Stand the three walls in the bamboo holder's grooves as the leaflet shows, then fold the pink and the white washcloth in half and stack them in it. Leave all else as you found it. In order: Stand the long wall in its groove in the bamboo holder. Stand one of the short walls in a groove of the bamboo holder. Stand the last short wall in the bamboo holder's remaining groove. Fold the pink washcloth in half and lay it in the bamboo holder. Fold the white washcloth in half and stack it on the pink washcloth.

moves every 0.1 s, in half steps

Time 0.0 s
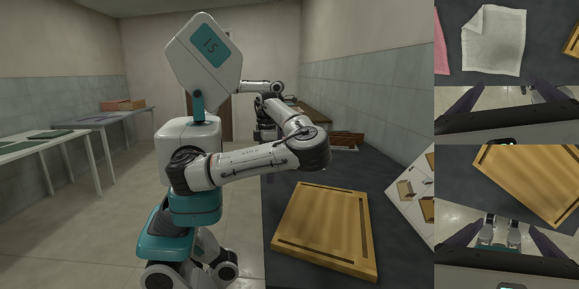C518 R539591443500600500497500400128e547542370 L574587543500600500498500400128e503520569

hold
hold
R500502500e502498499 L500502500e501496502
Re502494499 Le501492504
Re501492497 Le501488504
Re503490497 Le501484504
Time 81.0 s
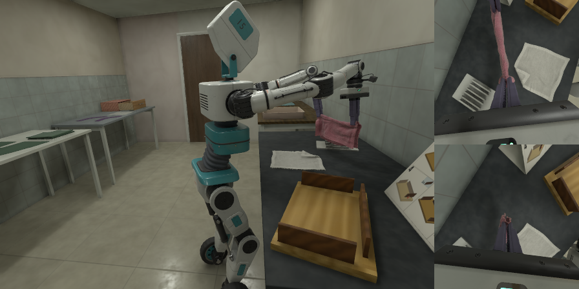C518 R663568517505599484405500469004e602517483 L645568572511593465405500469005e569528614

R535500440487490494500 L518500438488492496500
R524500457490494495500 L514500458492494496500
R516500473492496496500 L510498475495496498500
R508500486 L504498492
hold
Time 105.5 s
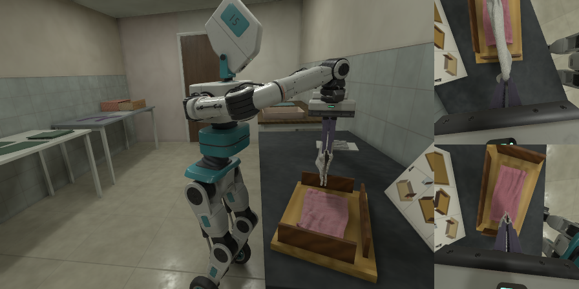C518 R587568428501600502409500542004e515521413 L611568480492598484410499543008e614512567

R490500393479508508500e491478499 L502502390479504508500
R490502393482506509500e499486503 L504502390481504507500
R491502395482506509500 L505502392481506507500
R490500397480506510500 L504504396483504506500
R489500402482506509500 L504502402483504506500
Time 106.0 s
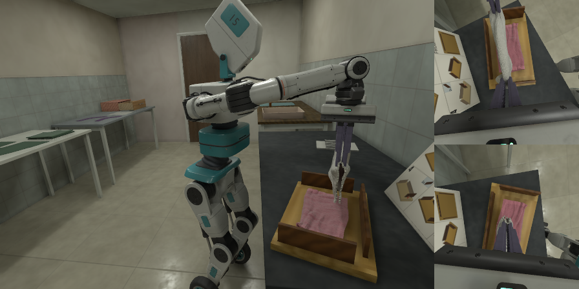C518 R584568400492599487412499547004e515517414 L610568450483594469412499547008e607518545

R492500415483504506500 L505502415485504506500
R494500432485504506500 L505504434489502504500
R495500451489502504500 L507502455492500503500
R497500469492502503500 L507502474494500500500
R498502484 L507502491
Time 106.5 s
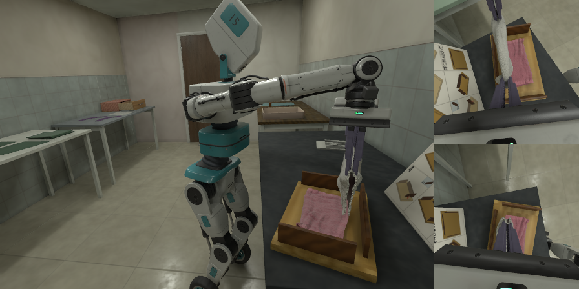C518 R583568386488597479413500549004e518516416 L610568435478590461413500549008e597520530

L507504502500500500500
hold
hold
L507502508
hold
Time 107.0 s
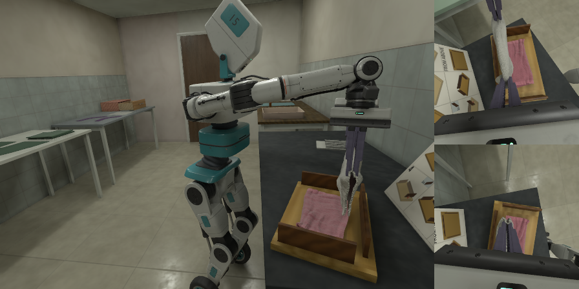C518 R583568386488597479413500549004e518516416 L610568435478590461413500549008e597521529

hold
hold
hold
hold
hold
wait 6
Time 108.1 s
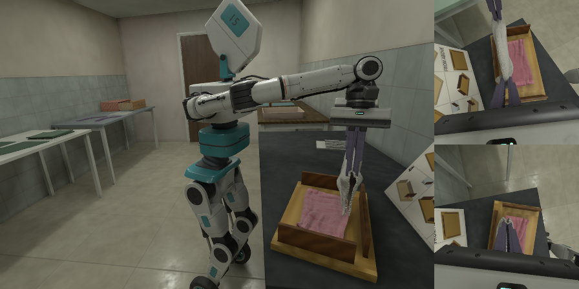C518 R583568386488597479413500549004e518516416 L610568435478590461413500549008e597521529

R501512497 L507512508
R503524497 L507524508
R505540496 L509542507
R509552495 L510554505
R505562496497500499500 L508564505501500497500e514526516
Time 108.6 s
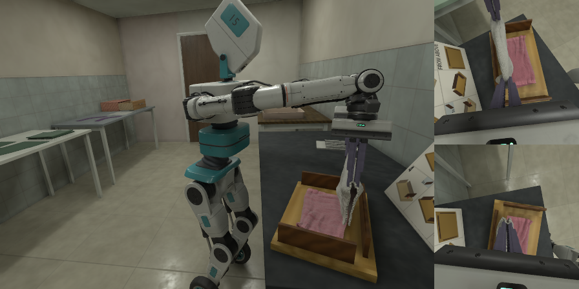C518 R584577385488597479413500549004e519520416 L610577434478590461413500549008e598525530

R500566500496500495500 L505566509498500494500e526524529
R489564504494502489500 L497564514497498491500e534532541
R480560510491502488500 L489562517496498489500e535532553
R473552514491500486500 L484554521493500486500e537518553
R466554519493500486500 L479554525492500484500
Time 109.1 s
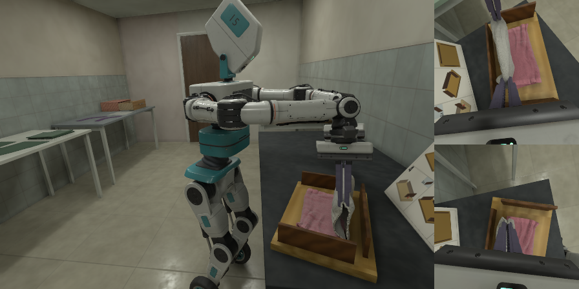C518 R580593388498596472413512548004e508527409 L606592437488589456413512549008e606531540

R465550520492502484500 L476552526492500484500
R463548520492502484500 L473550525494500485500
R459542522492502484500 L469544526494500485500
R457540522490500485500 L468540529492500484500
R458536524489500483500 L464538530491500482500
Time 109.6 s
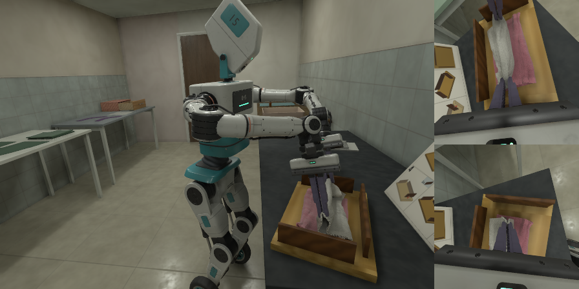C518 R570604393512593464416529546004e490532403 L597604442501586448417529547008e610533549

R456532525492502484500 L462534531492500484500
R457528522493502486500 L464530530493500486500
R459528522493502488500 L466528530495500487500
R465524520495502491500 L471524526497498491500
R471516515495500493500 L478518521498498494500
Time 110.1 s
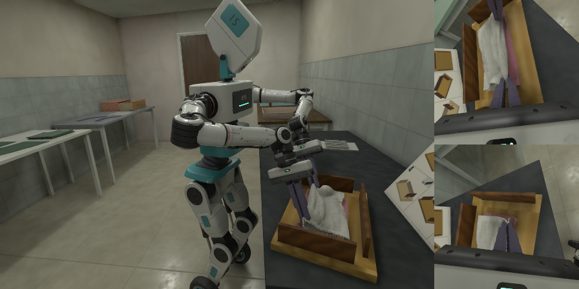C518 R560611399523588459420541544003e476536402 L587611448511581443421542544008e611536552

R480510510 L487514518
R488508507 L494510513
hold
hold
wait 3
R500500500498500501500 L500500500500500500500
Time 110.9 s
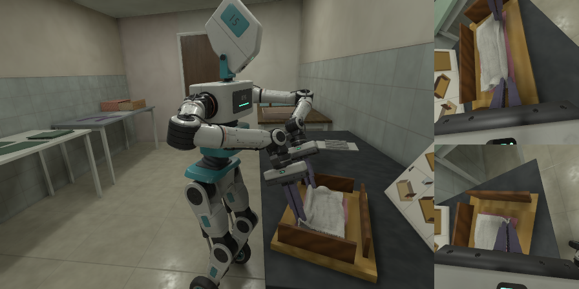C518 R558612400524588459421542544003e473537402 L585612449511581443421542545008e611537552

hold
hold
hold
R500500500498500501500 L500500500
hold
hold
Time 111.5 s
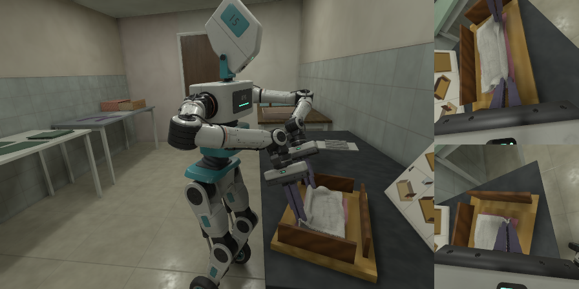C518 R558612399523587457420542542003e474537402 L585612448511581443421542545008e611538551

hold
hold
R499500503502500499522 L501502504500500500517
hold
hold
hold
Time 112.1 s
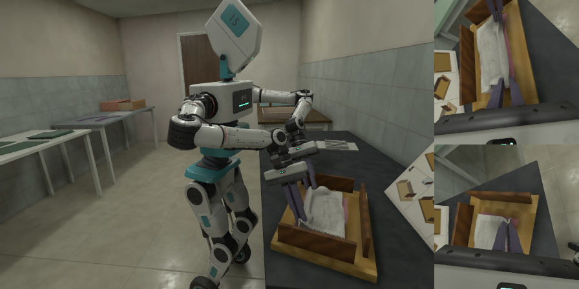C518 R558612399523588458420542543016e474537402 L585612448511581443421542545025e611538551

hold
L501500502
R501500504
hold
hold
hold
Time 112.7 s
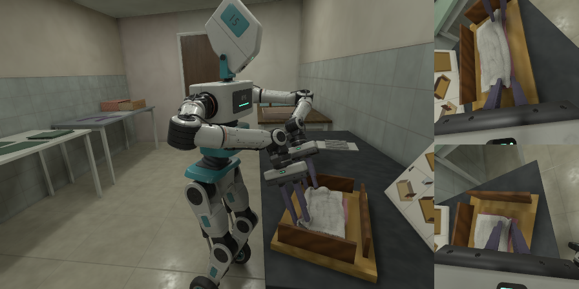C518 R558612400524588458420542543025e474537402 L585612448511581443421542545025e611538551

R495492504502502499500 L501492508
R489480506504504499500 L499482515
R486466507 L492468514
R485460510 L485460510502500499500
R486464507 L488464507
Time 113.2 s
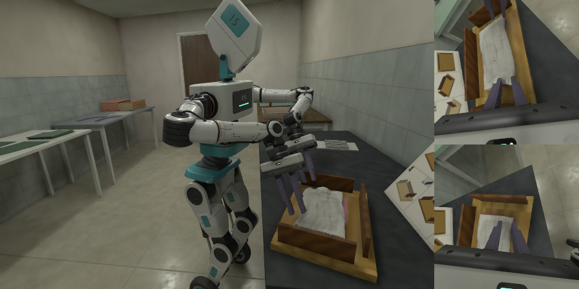C518 R555604402524588459421542545025e470535402 L583604451511581443421542545025e612534553

R491474505 L491476505
L495488504
R500498500 L498496501
R500500500
hold
R500498500500500500540 L500498500500500500540
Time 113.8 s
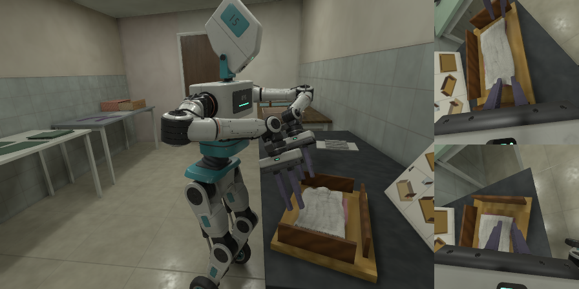C518 R554602402523588459421542545025e469534402 L582602452511582443421542545025e612532553

R502490499501500502540 L502492499501500502540
R503480497502500506540 L504480499502500506540
R502466493506500511540 L506466500506500511540
R499456492510502515540 L506456504510502515540e500466506
R498444488512504521540 L508444510514506520540
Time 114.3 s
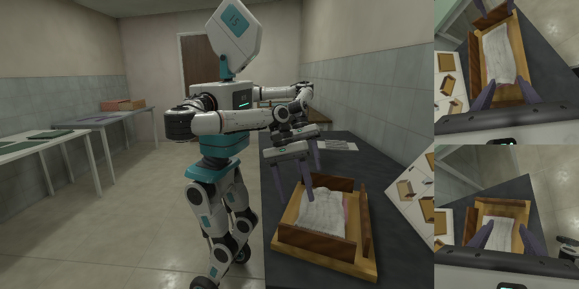C518 R554594401514592464418531548082e472531402 L583594452503586448418532548072e613527555

R493436486515504524528 L510434515517508523539
R487434483516504526500e535466502 L508434521518510525500
R482440481516506526500e536466504 L505440526517512523500
R483450483512506521500 L505450524516512520500
R486460486510504515500 L503462520513510517500
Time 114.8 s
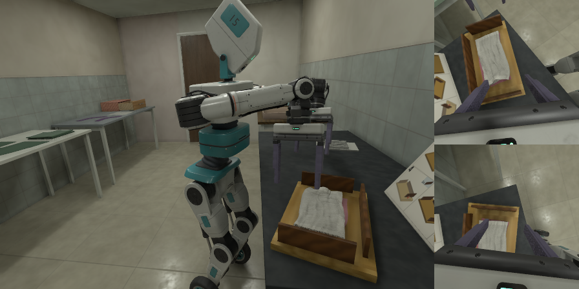C518 R550577396492597478416506554099e481523402 L585578458480591463420506559101e613522557

R490472491509504512500 L501472515509506512500
R493484494505502509500e514484503 L500484511505504507500
R497492497 L500492504503502503500
hold
L500500500500500500500
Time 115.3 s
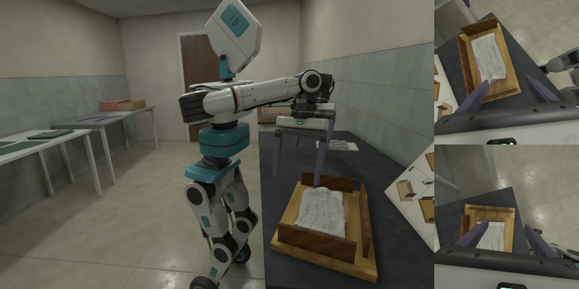C518 R549574395487597481417500555099e484520403 L585574460474591467421500561101e613521556

hold
L500504500
L496518495
L490536491
L482558487
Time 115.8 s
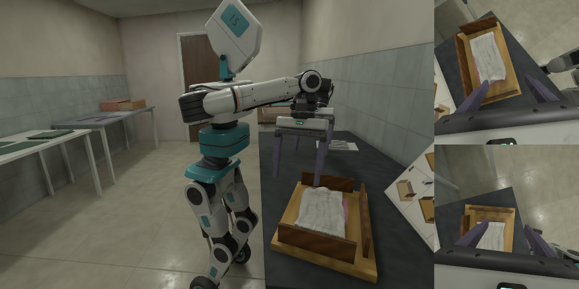C518 R549574395487597481417500555099e483520403 L584580459474591467421500561101e613524556

L477576485e497528486
L477584483
L479582484
L482578487
L488574492
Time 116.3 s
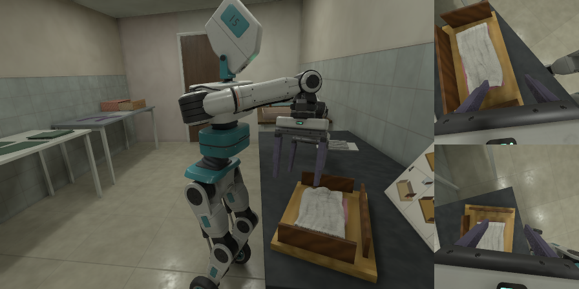C518 R549574395487597481417500555099e483521403 L578602455474591467421500561101e611534551

L493564494
L495552498
L496540500e497514497
L496532501
L496522501
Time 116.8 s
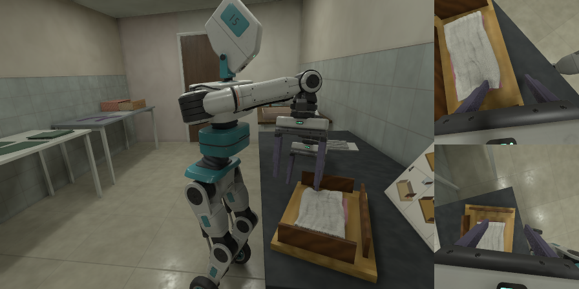C518 R549574395487597481417500555099e484520403 L577614454474591467421500561101e610540549

L495514504
L490506508
L483502511
L481496511
L485490510
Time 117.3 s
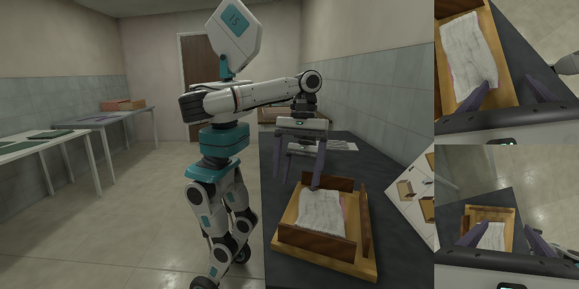C518 R549574395487597481417500555099e483520403 L574614456475591466421501561101e610541550

L490474508
L496454506
L508436504
Re500502500 L516422503e505456509
L521414505
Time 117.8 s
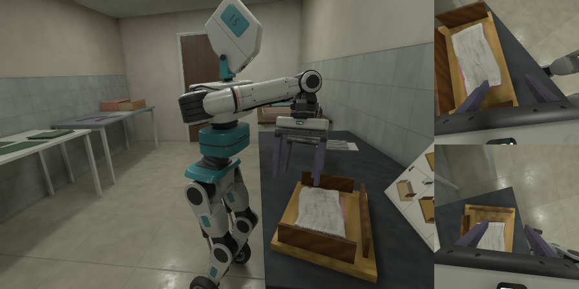C518 R549574395487597481417500555099e483520403 L575598458475591467421500561101e612533552

L524410508
L526410512
L529412515
L522428513e501462515
L514450510
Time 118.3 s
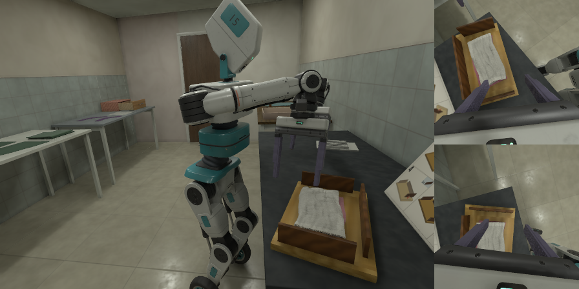C518 R549574395487597481417500555099e483520403 L582576461475591467421500561101e613523557

L508476504
hold
hold
hold
L500500500
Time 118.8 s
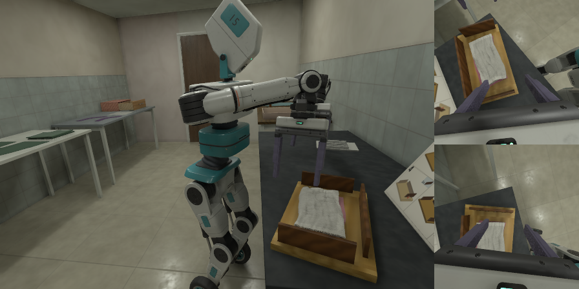C518 R549574395487597481417500555099e483520403 L582574461474591467421500561101e613521557

hold
hold
hold
hold
hold
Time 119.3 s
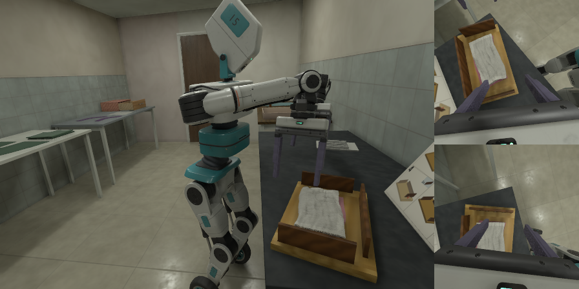C518 R549574395487597481417500555099e483520403 L582574461474591467421500561101e613521557

done
